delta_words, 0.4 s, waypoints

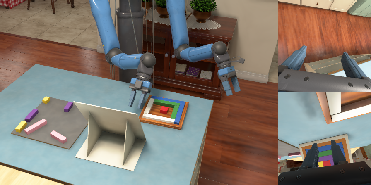R -1 940 1266, -26 75 -61, 92 0 -39, 35. L 487 925 1377, 33 77 -55, -61 -27 -74, 94. Base. Camera 1031, 1 56 83, 100 -2 0

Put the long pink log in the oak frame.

R left 144 near 26 cw 6 L right 0 B500500500
